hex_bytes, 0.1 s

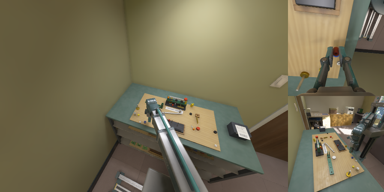R 53 769 497, -1 100 -1, -23 -1 -97, 14. Base. Camera 844, 0 69 73, 100 0 0

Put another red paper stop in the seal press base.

9238087DF8008007ECFFF800800800
